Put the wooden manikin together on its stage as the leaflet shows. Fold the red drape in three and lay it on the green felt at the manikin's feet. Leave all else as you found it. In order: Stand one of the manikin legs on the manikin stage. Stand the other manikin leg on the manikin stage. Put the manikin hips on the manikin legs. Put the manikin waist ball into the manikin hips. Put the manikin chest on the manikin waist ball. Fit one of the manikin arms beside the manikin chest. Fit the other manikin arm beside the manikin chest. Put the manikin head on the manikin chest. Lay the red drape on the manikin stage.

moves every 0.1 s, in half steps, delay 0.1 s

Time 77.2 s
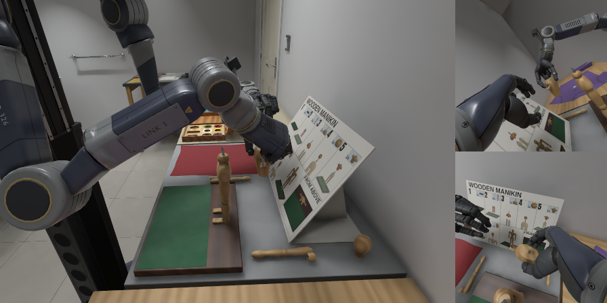C527 R518561378492585551600510500035t515522624i523572625m507573625r490542556l478542551e432554326 L523566415517564425486577563043t515482625i524424626m506425625r490459566l478461560e445561443

R465410515500490500500
R449422518498490504500
R433444516495488506500
R423468513491488511500
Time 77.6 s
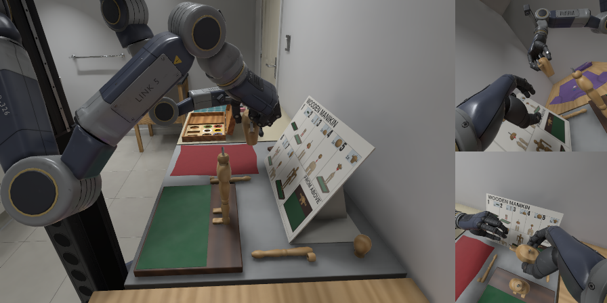C527 R508545381486586549599511508035t515522624i523572625m507573625r490543556l478542551e438550323 L523566415517564425486577563043t515482625i524424626m506425625r490459566l478461560e445561443

R428496508491490513500
R444520503491494511500
R468526501e482510498
R488518499498498502500e488506497
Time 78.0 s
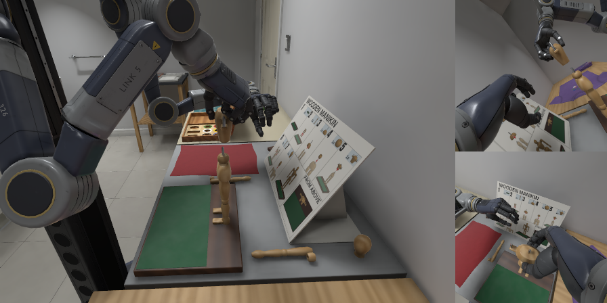C527 R496547382479588543598518511035t515522624i523572625m507573625r490543556l478542551e435552323 L523566415517564425486577563043t515482625i524424626m506425625r490459566l478461560e445561443

R496508498
R498502500
hold
hold
hold
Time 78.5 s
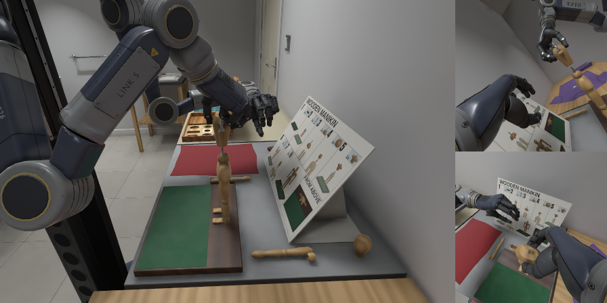C527 R495548382478588542597519512035t515522624i523572625m507573625r490543556l478542551e434552323 L523566415517564425486577563043t515482625i524424626m506425625r490459566l478461560e445561443

R498502498
R498506496502500498500
R498508498
R498508498502502498500
R500508498
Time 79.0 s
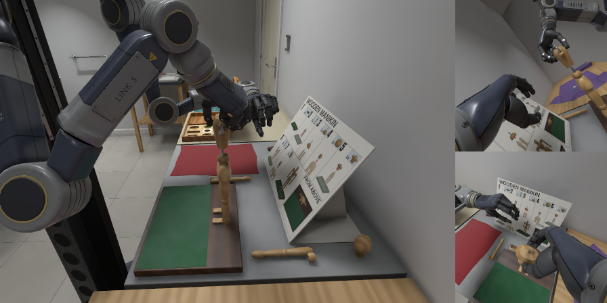C527 R495550381479588543598518512035t515522624i523572625m507573625r490543556l478542551e432554324 L523566415517564425486577563043t515482625i524424626m506425625r490459566l478461560e445561443

R498508500
R498508500
R498506500
hold
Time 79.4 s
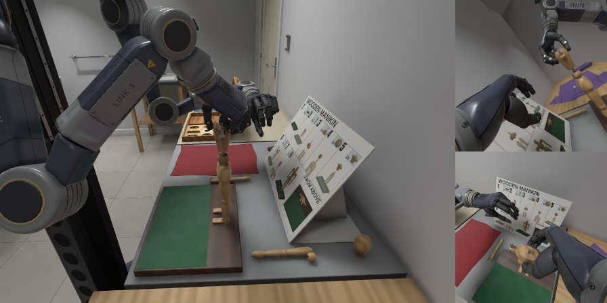C527 R496552381479587544598517511035t515522624i523572625m507573625r490543556l478542551e430555325 L523566415517564425486577563043t515482625i524424626m506425625r490459566l478461560e445561443

hold
hold
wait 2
R498508500
R498516500
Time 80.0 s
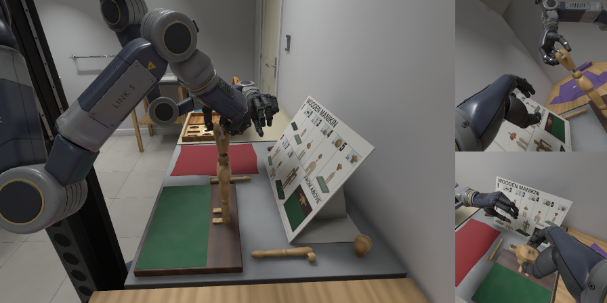C527 R496553381479588544598517511035t515522624i523572625m507573625r490543556l478542551e430555325 L523566415517564425486577563043t515482625i524424626m506425625r490459566l478461560e445561443

R496518500502500500500
R498514500
R498508500
hold
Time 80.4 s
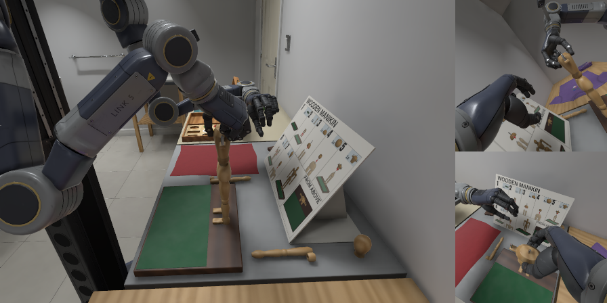C527 R496556381479587545598517512035t515522624i523572625m507573625r490543556l478542551e427557326 L523566415517564425486577563043t515482625i524424626m506425625r490459566l478461560e445561443

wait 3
Rt500507499i500496500m500497500 Lt500495500i500506500m500505500
Rt499500500i500499500m500499500
Rt500498500i500502500m500502500 Lt500495500m500505500
Rt500497500i500503500m500503500 Lt500496499m500501499r500500499
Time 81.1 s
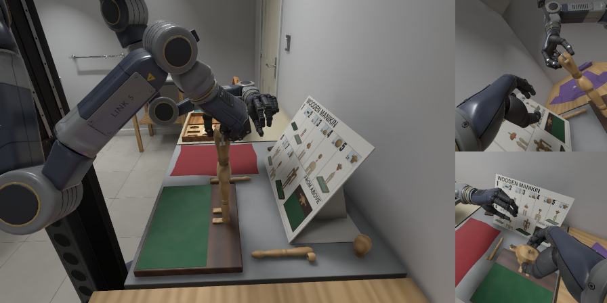C527 R496556381479587545598517512037t515520625i524573626m507573625r490543556l478542551e427557326 L523566415517564425486577563034t515478625i524430626m506429625r490459566l478461560e445561443

Rt500497500i500504500m500504500 Lt500498500m500501500
Rt500492500i500508500m500508500r500499502l500499502
Rt500492500i500508500m500507500r500496503l500499504
Rm500506500r500499505l500499503
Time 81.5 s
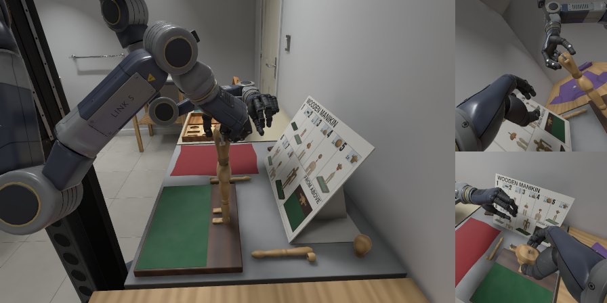C527 R496556381479587545598517512049t515515625i524579626m507579625r490543557l478541552e427557326 L523566415517564425486577563031t515476624i524430626m506430625r490459566l478461560e445561443

Rr500499503l501499505
Rr500501505
R498496498l501499504 L494506504502500500500
R499488494l500500502 L487518509510500499500
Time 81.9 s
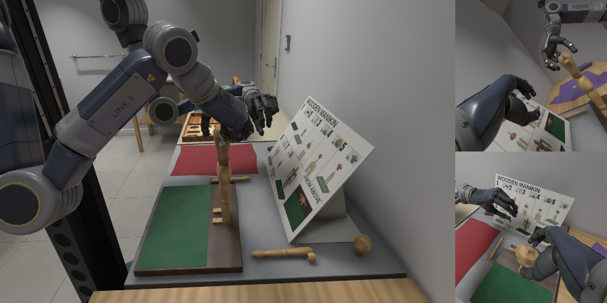C527 R496556381479587545598517512057t515511624i524583626m507583625r490541562l479540558e427557326 L523566415517564425486577563031t515476625i524430626m506430625r490459566l478461560e445561443

R503476488r500500502 L475536516520502498500
R506462481l500500501 L464556525530502499500
R508454477 L457570532538500499500
R508452477r500499501 L453576534542500496500
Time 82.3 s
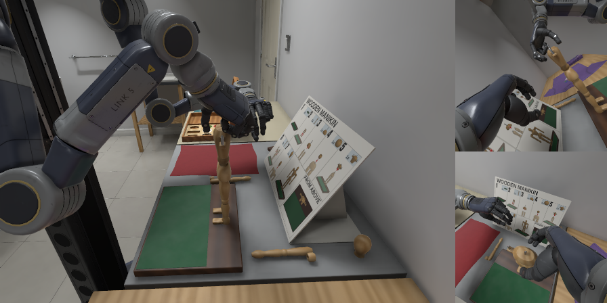C527 R497550378479587545598517512058t515510624i524583626m507583625r490541565l479539559e432553323 L518577420517576438487564576031t515476625i524430626m506430625r490459566l478461560e438563446

R506458481 L451578534542502496500
R505472486 L451578534542502498500
R501486492 L453576534542502498500
R500494498 L453574532540502497500
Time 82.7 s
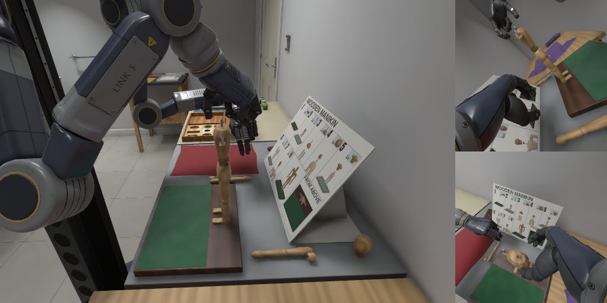C527 R499543374479587545598517512058t515510624i524583626m507583625r490540566l479539560e437549320 L507595428518592465489537592031t515476625i524430626m506430625r490459566l478461560e425565452

L460562527532502497500
L471542518522500498500
L485524509514500499500
hold
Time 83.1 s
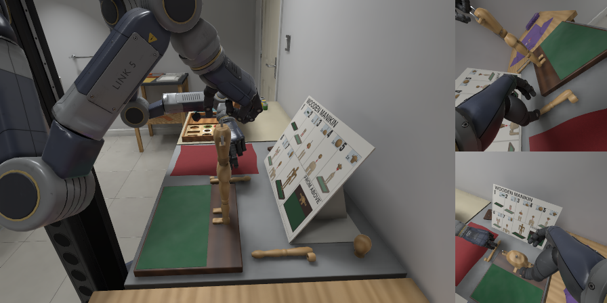C527 R499542374479587545598517512058t515510624i524583626m507583625r490540566l479539560e437549320 L500607434519597485490517598031t515476625i524430626m506430625r490459566l478461560e417565456

hold
L498498500
hold
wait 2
L502514498500500498500
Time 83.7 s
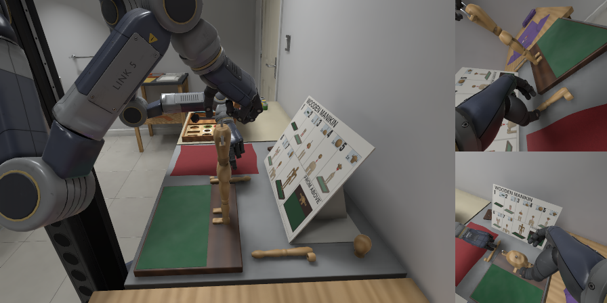C527 R499542374479587545598517512058t515510624i524583626m507583625r490540566l479539560e437549320 L500608434519597487490516598031t515476625i524430626m506430625r490459566l478461560e417565456

L506532496
L507542493
L507544493
L507538493
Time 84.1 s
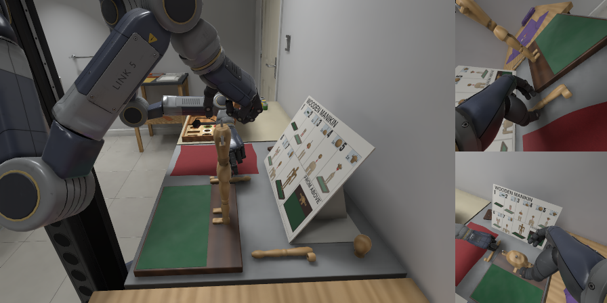C527 R499542374479587545598517512058t515510624i524583626m507583625r490540566l479539560e437549320 L501615433519597486490516598031t515476625i524430626m506430625r490459566l478461560e418565456

L504528496
L500514498
L498504500
L498504500t500501500
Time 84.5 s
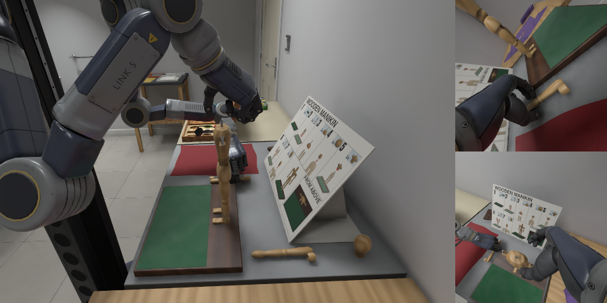C527 R499542374479587545598517512058t515510624i524583626m507583625r490540566l479539560e437549320 L502620432520597486490516598030t515476624i524430626m506430625r490459566l478461560e419565455

hold
Rt500504500i500496500m499496500 Lt500497500i500505500m500504500
Rt500511500i500489500m499489500 Lt500496500i500506500m500505500
Rt500505500i500498500m500498500l500500499 Li500506500
